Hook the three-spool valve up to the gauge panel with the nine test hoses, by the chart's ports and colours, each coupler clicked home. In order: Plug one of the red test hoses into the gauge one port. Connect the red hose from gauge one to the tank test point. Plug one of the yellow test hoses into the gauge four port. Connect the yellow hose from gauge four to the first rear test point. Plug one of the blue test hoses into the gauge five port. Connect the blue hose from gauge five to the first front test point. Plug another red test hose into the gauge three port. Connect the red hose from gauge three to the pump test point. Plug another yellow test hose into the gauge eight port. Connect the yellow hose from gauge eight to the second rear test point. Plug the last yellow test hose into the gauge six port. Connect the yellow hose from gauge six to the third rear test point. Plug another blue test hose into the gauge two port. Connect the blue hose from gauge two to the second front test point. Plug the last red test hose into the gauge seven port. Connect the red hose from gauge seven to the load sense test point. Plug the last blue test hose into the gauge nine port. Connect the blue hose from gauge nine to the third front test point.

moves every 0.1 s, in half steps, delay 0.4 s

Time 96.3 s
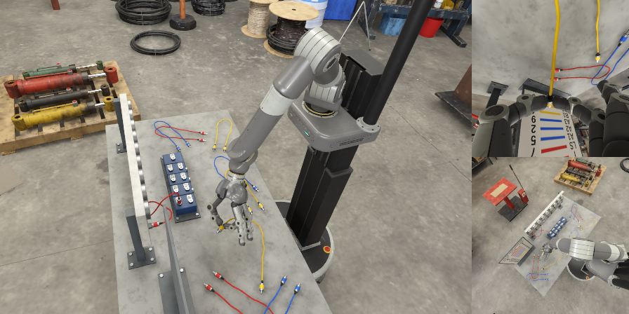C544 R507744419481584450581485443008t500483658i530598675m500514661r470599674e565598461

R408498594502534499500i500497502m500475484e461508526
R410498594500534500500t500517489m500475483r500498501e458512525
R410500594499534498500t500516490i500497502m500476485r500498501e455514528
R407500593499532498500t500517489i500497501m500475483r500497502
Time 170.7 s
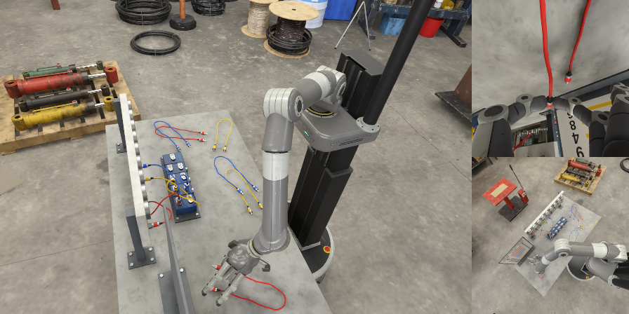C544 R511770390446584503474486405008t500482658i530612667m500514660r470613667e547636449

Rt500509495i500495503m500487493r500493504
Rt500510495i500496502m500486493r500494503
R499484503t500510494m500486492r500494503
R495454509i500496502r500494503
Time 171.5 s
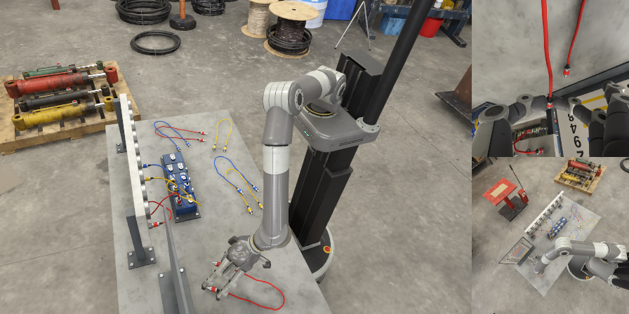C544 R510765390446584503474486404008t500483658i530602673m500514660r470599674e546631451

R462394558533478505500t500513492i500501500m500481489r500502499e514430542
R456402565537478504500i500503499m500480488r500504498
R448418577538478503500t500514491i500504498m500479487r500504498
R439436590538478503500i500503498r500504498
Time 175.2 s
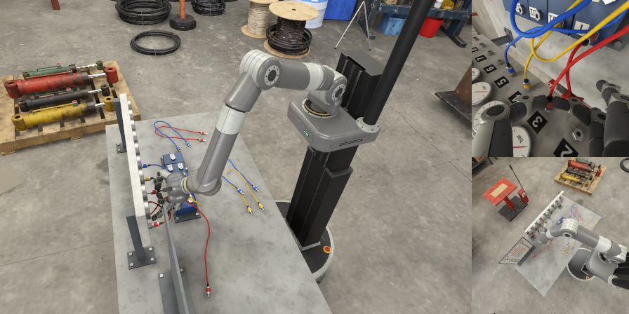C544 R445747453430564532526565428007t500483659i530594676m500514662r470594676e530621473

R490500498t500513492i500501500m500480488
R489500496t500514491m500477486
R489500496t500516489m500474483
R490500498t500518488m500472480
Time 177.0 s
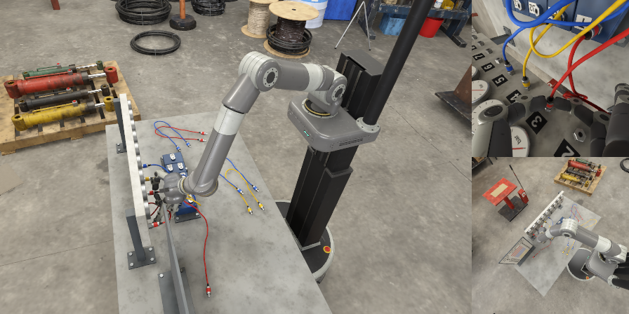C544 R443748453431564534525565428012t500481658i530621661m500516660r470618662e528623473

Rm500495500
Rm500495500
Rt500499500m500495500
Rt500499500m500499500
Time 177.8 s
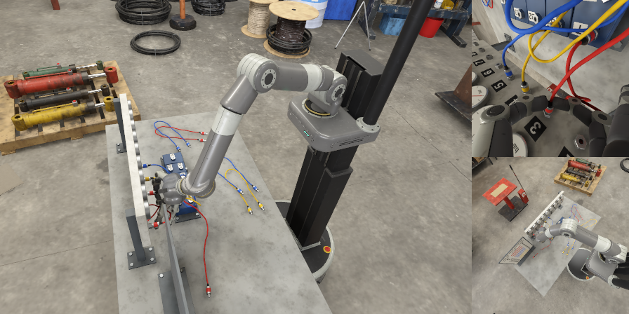C544 R443749454435566537525564428006t500484658i530625657m500513661r470625657e528625473

R496498495i500492506m500473481r500492506
R491496493i500492506r500492506
R488496492i500492505r500492505
R483496490i500492505r500492505
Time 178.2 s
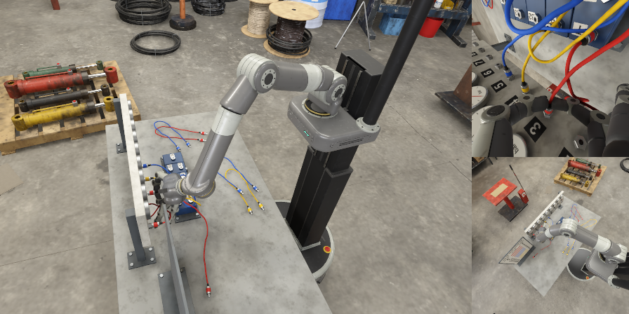C544 R443750454435566537525564428001t500486657i530620662m500510659r470619661e528625474

R480496489i500492505r500492505
R479496487i500492505r500492505
R477496488i500493504r500492504
R479496487
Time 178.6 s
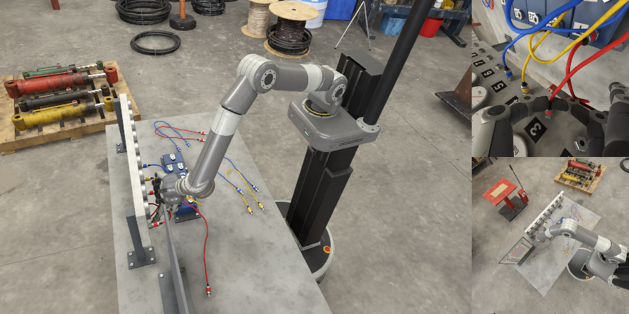C544 R443750454435566537524564427000t500486657i530611668m500510659r470610668e527625474

R484496487r500495502
hold
Ri500498501r500497501
hold
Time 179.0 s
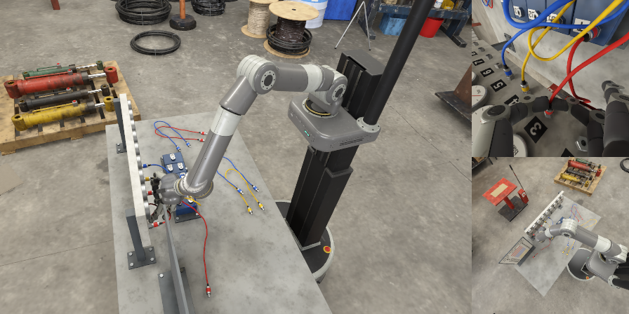C544 R441750454435566537524564427000t500487656i530601674m500510659r470601674e527626473

hold
R491494489
R497494493
R502496495
R507496495
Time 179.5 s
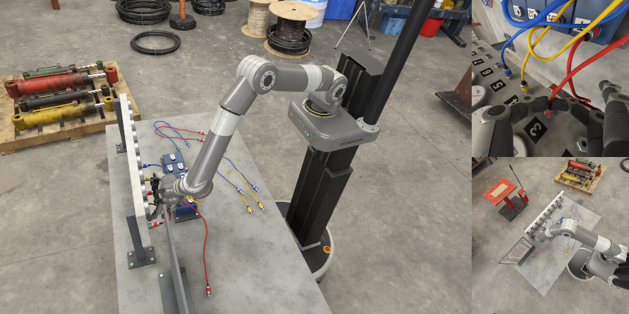C544 R441750454435566537524564427000t500487656i530598675m500510659r470594676e527626473

R507496497
hold
hold
Rt500516490i500502499m500475483r500503499
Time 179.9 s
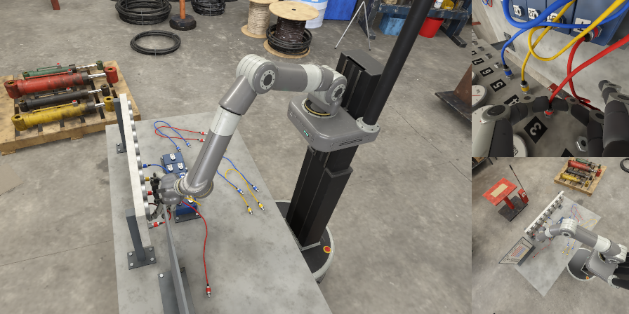C544 R442750454435566537525564428000t500487657i530598675m500510659r470594676e527625473

Rt500507496i500512493m500488492r500515493
Rt500496500i500516490m500504499r500519490
Rt500492501i500522484m500509501r500522487
R506498498t500492501i500518486m500510501r500516489
Rt500493500m500509501r500513490
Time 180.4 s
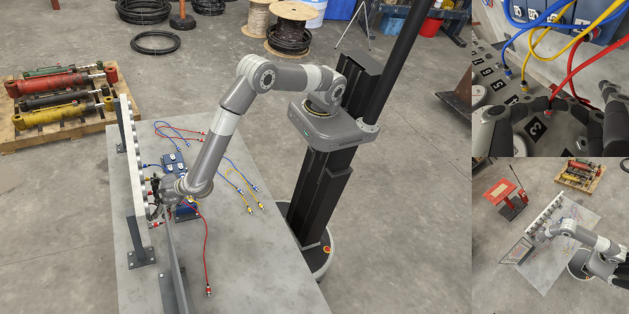C544 R442749454435566537525564428000t500486657i530598675m500510659r470596676e527625473

Rt500497500i500506496m500503500
Rt500499500
R509484500t500501500m500499500
R526458500e512460512
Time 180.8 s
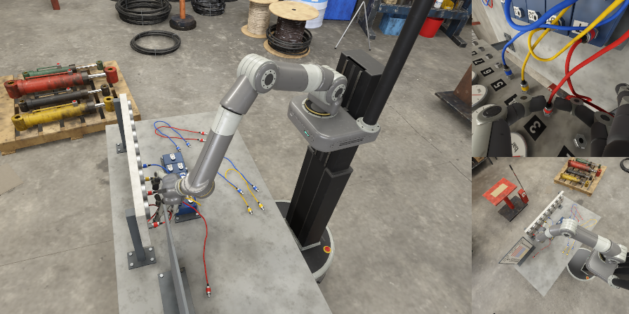C544 R443749453435566537525564428015t500480658i530621660m500518660r470620661e528625473

R545430498
R558410499
R570400496500496500500
R580400494500488500500
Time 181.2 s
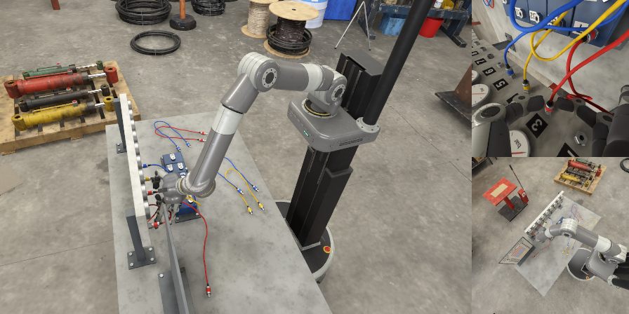C544 R444747453435566537525564428019t500478658i530625657m500520660r470625657e528624473

R589402494499480498500
R593408492497474497500
R593414492491472495500
R593420488486470493500
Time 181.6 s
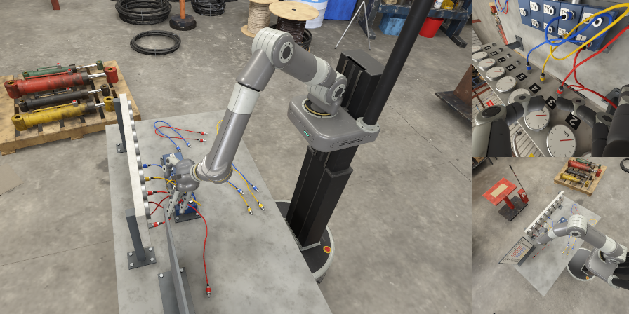C544 R458727452433566534527564428018t500479658i530625657m500520660r470625657e537606478

R591424484481468491500
R592430480478466490500
R592436471476466489500
R592442456473464488500
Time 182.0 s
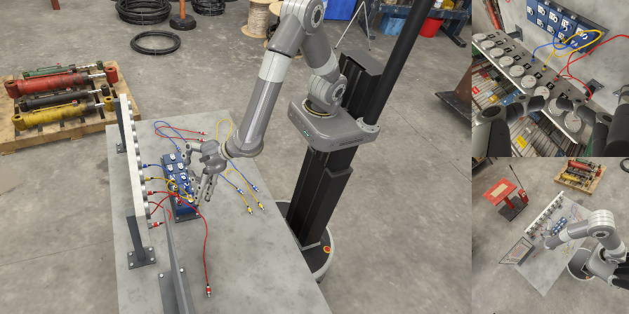C544 R478707450429569516543559432018t500479658i530625657m500519660r470625657e555583489

R588452442471464484500
R581468426474462481500
R568492411478460479500
R551522402483462477500
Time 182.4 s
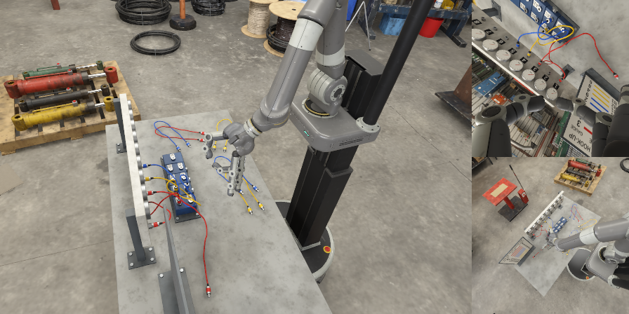C544 R498692443434574485564544437018t500479658i530625657m500519660r470625657e577568507

R531548401489466474500
R510566408493470475500
R496578421496474476500
R485586430499474477500e386560438
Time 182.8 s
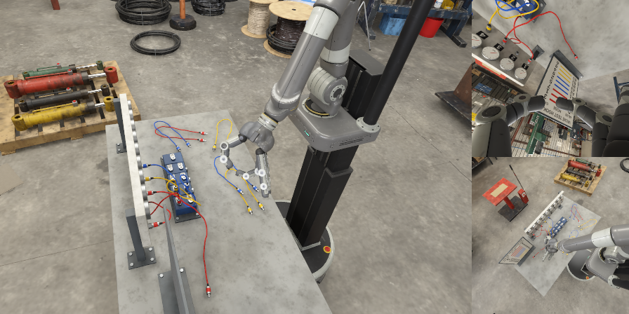C544 R515687426452576456584524452018t500479658i530625657m500519660r470625657e589565514

R479594433499474478500e397570429
R473602438499474478500e400584430
R467608444500474480500e403596433
R463610451501472482500e410606434
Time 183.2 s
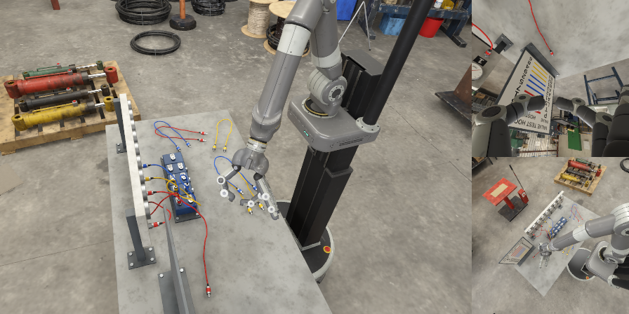C544 R518703407477581446595506470018t500479658i530625657m500519660r470625657e567572505

R464612452501468487500e418616437
R463614455500468491500
R464614457499470494500
R465610461499474498500
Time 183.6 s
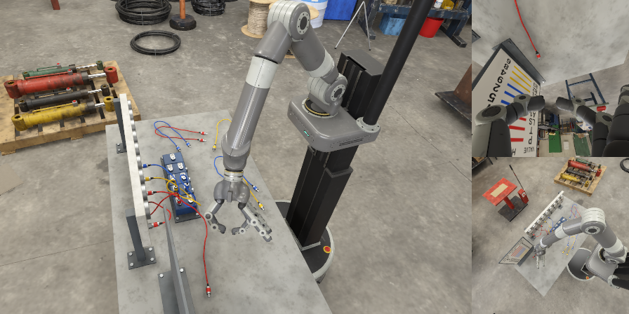C544 R513726394501583445599492489018t500479658i530625657m500519660r470625657e547589488

R469606463501478502500
R475592472502486504500
R486574482500492504500
R492548492499496503500
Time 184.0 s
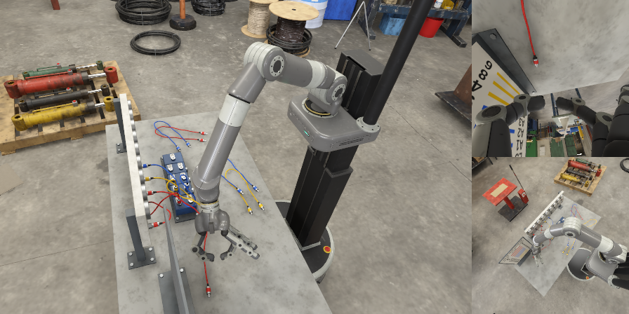C544 R505750384520583448598485513018t500479658i530625657m500519660r470625657e532615475

R497530499e491528504
R499516498e493514505
R500508500
R498502501
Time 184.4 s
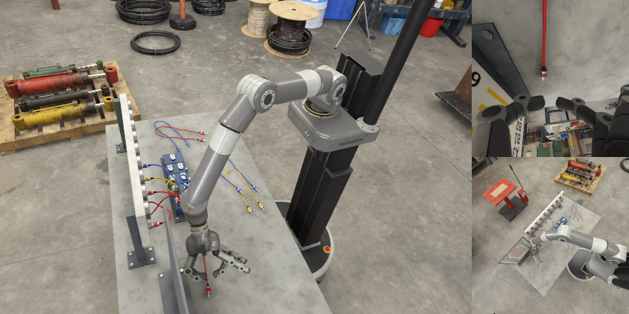C544 R501769379524584452596486523018t500479658i530625657m500519660r470625657e528638466

hold
hold
R500500500
hold
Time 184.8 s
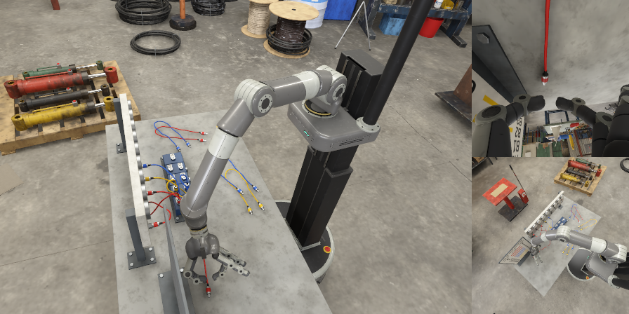C544 R501772379524584451596486523018t500479658i530625657m500519660r470625657e527642466

hold
R498522501500502500500
R498546501500504500500
R501558502500504500500
R498554501498504501500
R499546503
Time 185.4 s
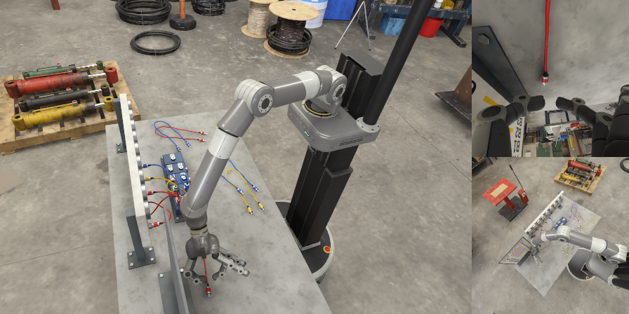C544 R501772379524584451596486523018t500479658i530625657m500519660r470625657e527642466

R499534503
R500518500
hold
hold
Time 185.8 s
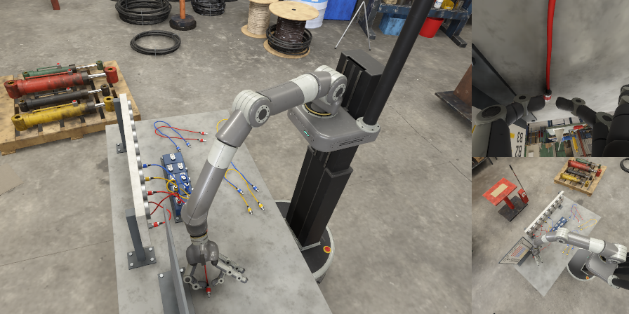C544 R500784379523584450597486520018t500479658i530625657m500519660r470625657e526651465

Rt500502501m500496500
Rt500503501m500495500
R503504501502500499500
Rt500503501m500495500
Rt500498501m500499500
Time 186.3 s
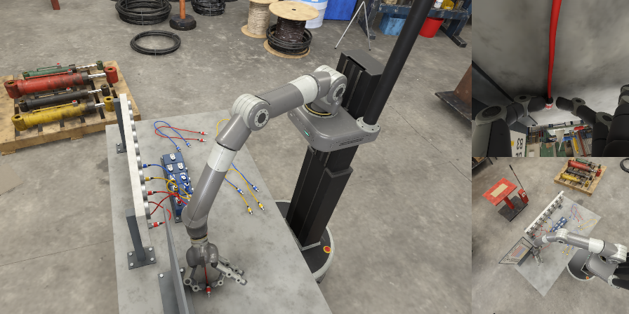C544 R500787379522584450597487520017t500480657i530625657m500519660r470625657e526655465

Rt500501500i500498502m500496498r500499501
Rt500502499i500497503m500495497r500497502
R503496501r500497503
R503486501r500497502
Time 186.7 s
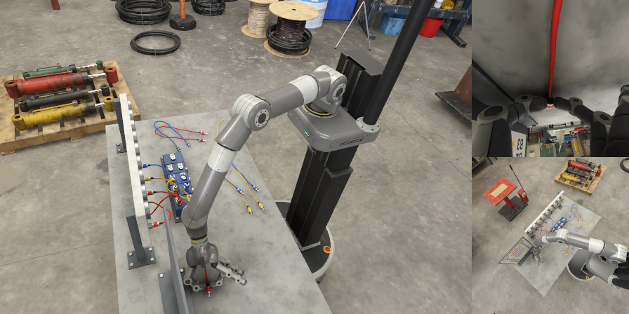C544 R500787379522584450597487520010t500482657i530625657m500515660r470625657e526655465

R502476499t500503499i500498501r500496504
R500470500i500498502m500495498r500495504
R500458500t500504498i500497502m500494497r500493505
R500442500t500505498i500493505m500493497r500495504
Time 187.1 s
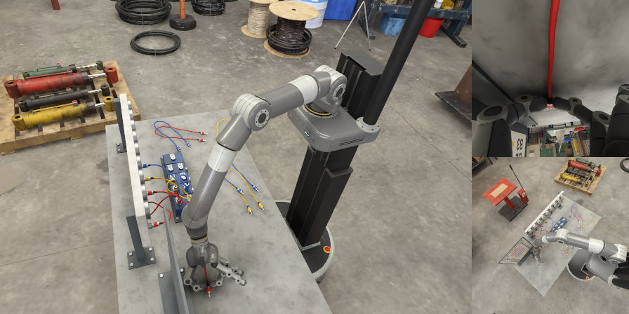C544 R500787379522584451597486520009t500482657i530622659m500514659r470622659e526655465

R501440502m500492497r500494504e504448509
R503444501t500506497i500492506m500492496r500493505e502456510
R500458500i500492505m500490496r500494504
R500474500t500507497i500492505m500489495r500494504
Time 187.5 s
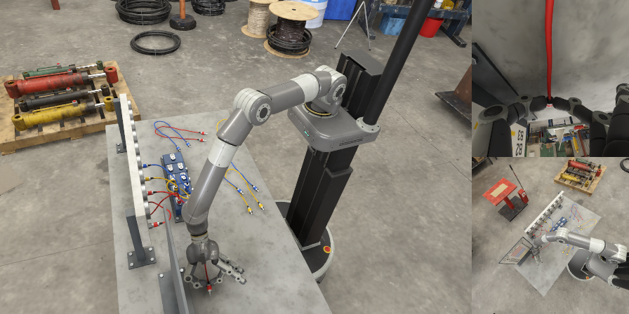C544 R500780379522584450597486520009t500482657i530620661m500514660r470617663e527648465

R500488500
Rt500509495i500493504m500488493r500495503
Ri500493504m500487493r500496502
Rt500510494i500493504m500486492r500495502
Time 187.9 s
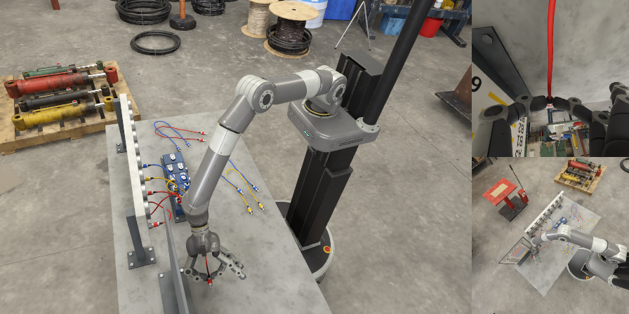C544 R500768379522584450597487520008t500482658i530611668m500514660r470610669e527638467

R499496503i500494503m500485492r500495502
R496478517i500495502r500494503
R490458537500496500500r500494503
R478450570502478506500t500511493i500498501m500484490
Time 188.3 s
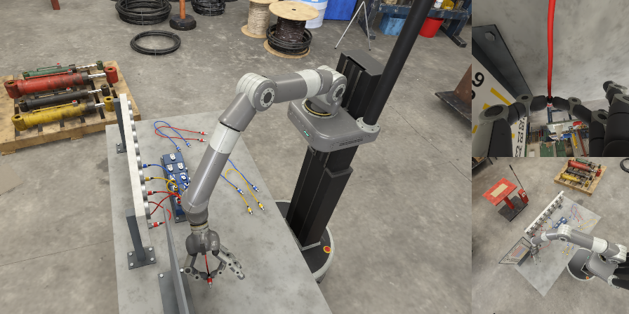C544 R500767379522584451597486520008t500482658i530603672m500513661r470604672e528637467

R471456598502458510500
R468462603505442511500t500513493m500482489e483472542
R471466598509432516500t500513492m500481488e491480526
R475470587519432524500i500502499m500480488r500502499e523468488
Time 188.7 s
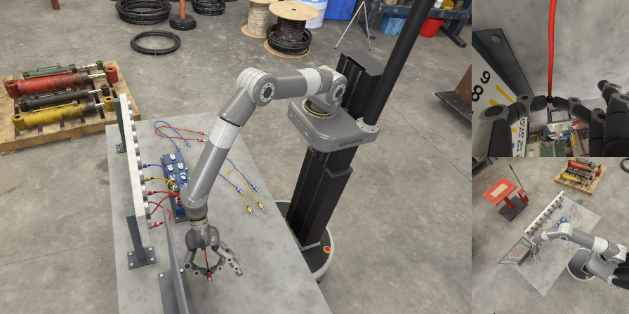C544 R499762383522584451597487521008t500482658i530596676m500513661r470598675e527632470

R481472578530438533500t500514491i500504498m500479487r500504498e558454453
R487472567536444543500i500505498r500505498e581442441
R490476561534450548500t500515491i500505498m500478486r500505498
R489478555527456547500m500477485
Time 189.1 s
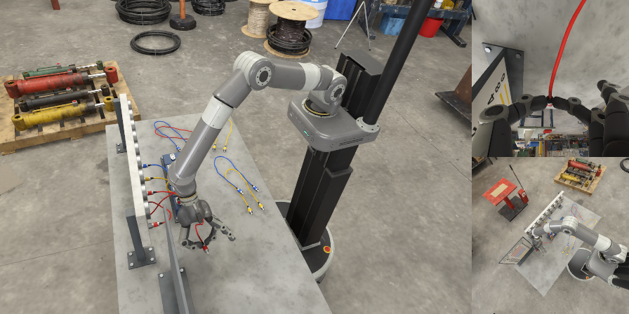C544 R493753405531588464582495557008t500483658i530595676m500514661r470595676e525624478

R490482548518462542500t500515490
R493486544515466539500t500516490m500476484
R494488546514470542500
R493484549510470544500t500517489i500499500m500475483r500499500
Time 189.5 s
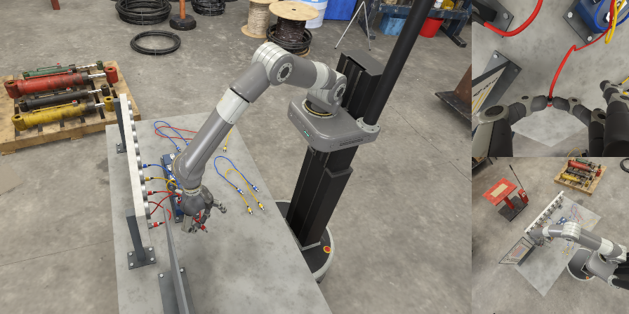C544 R489748421511599496551498586008t500483658i530600674m500514661r470600674e539612468

R492482552509474546500
R491484554507484547500t500517488i500498500m500473482r500498501
R490486552508490549500t500518488i500498501m500473481r500498501
R490488552507494551500
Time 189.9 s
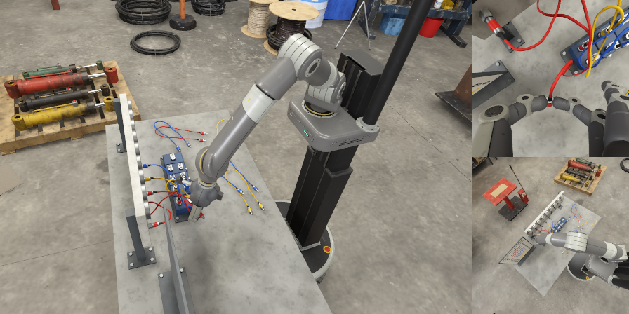C544 R486745432480598505528500596008t500483658i530602673m500514661r470602673e557603461

R490488557506498554500t500519487i500498501m500472480r500497501e626596419
R486486563508502558500e620622424
R477506573507502551500t500519486i500497501m500470479r500497501
R472536580505502541500
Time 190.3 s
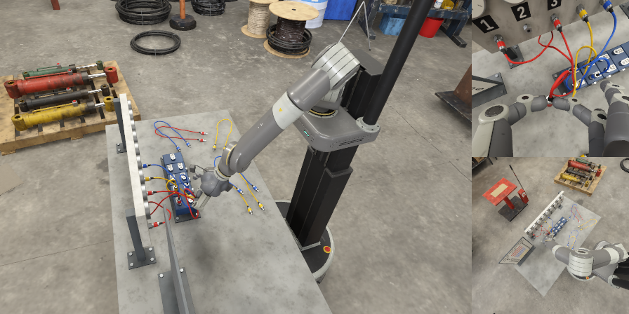C544 R484741444448585505513502599008t500483658i530600674m500514661r470600674e580604449

R474564559505500526500
R484578529503500512500t500520486i500498501r500499501
R492566508
R497544503
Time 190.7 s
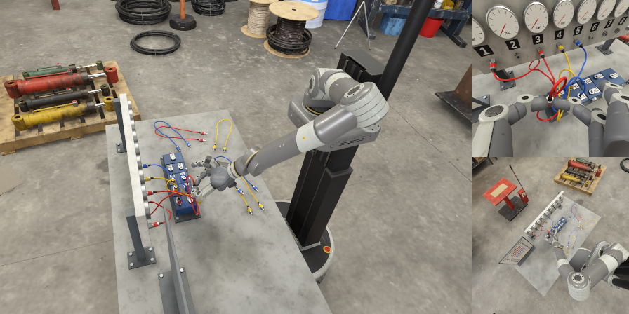C544 R480740457421560508512502599008t500483658i530597675m500514661r470597675e599625435

R499524503t500519486m500471479r500498501
R498510501t500516489i500497501m500476484r500496501
R499504498t500513491i500494503m500481488r500494502
Rt500510493i500495502m500485491
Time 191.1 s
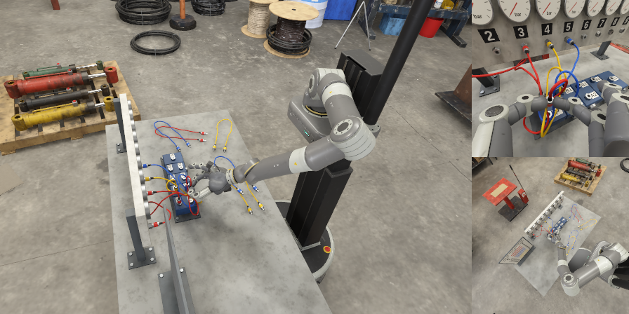C544 R476754465414550509512502599008t500483659i530595676m500514661r470596676e597648429

Ri500499501r500500501
Ri500502499r500502499
hold
Ri500503499r500502499
